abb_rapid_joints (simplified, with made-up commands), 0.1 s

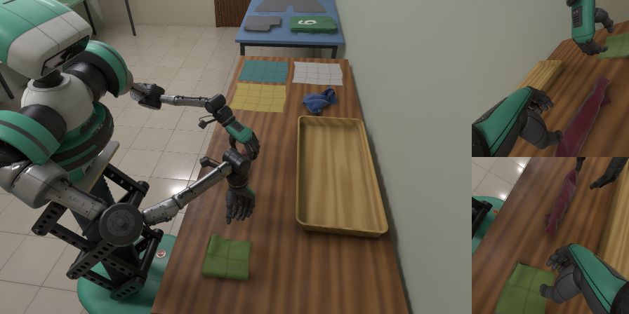R joints 63 15 -63 72 56 -94 -28, 502 -62 879, -12 -56 -82, 20 80 -57, 38, tips 15 20 125, 21 73 125, 4 73 125, -13 74 122, -28 76 109. L joints 13 43 -15 111 46 -60 -2, 502 216 891, 12 -6 -99, -88 46 -14, 50, tips 15 -14 124, 21 -79 125, 4 -79 125, -13 -79 122, -28 -82 109. Torso joints 300. Base. Camera 631 -673 1680, -13 74 -66, 99 15 -3
T_ROB_R: MoveAbsJ [62.6,14.7,-63.1,72.4,56.1,-93.6,-27.9], v10, fine, tool0;
T_ROB_R: g_MoveTo 38.0;
T_ROB_R: Set_thumb [14.8,20.4,124.5];
T_ROB_R: Set_index [21.3,73.3,125.3];
T_ROB_R: Set_middle [3.8,73.5,125.3];
T_ROB_R: Set_ring [-12.7,74.0,121.8];
T_ROB_R: Set_little [-27.9,75.6,109.3];
T_ROB_L: MoveAbsJ [13.4,42.6,-15.2,111.4,46.4,-59.6,-1.8], v10, fine, tool0;
T_ROB_L: g_MoveTo 50.0;
T_ROB_L: Set_thumb [15.0,-14.3,124.4];
T_ROB_L: Set_index [21.3,-79.2,125.3];
T_ROB_L: Set_middle [3.9,-79.4,125.3];
T_ROB_L: Set_ring [-12.5,-79.2,122.0];
T_ROB_L: Set_little [-27.9,-82.1,109.4];
Set_torso [300.0];
Set_base [0.0,0.0,0.0];

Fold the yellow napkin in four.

T_ROB_R: MoveAbsJ [62.0,16.0,-61.5,74.4,57.1,-93.0,-27.0], v80, fine, tool0;
T_ROB_R: g_MoveTo 40.1;
T_ROB_R: Set_thumb [14.8,19.2,124.5];
T_ROB_R: Set_index [21.3,74.7,125.3];
T_ROB_R: Set_middle [3.8,74.1,125.2];
T_ROB_R: Set_ring [-12.7,73.6,121.8];
T_ROB_R: Set_little [-27.0,77.2,109.3];
T_ROB_L: g_MoveTo 50.4;
T_ROB_L: Set_thumb [15.2,-14.6,124.4];
T_ROB_L: Set_index [21.3,-79.4,125.3];
T_ROB_L: Set_middle [4.0,-79.1,125.3];
T_ROB_L: Set_ring [-12.5,-79.4,122.0];
T_ROB_L: Set_little [-27.8,-82.3,109.4];
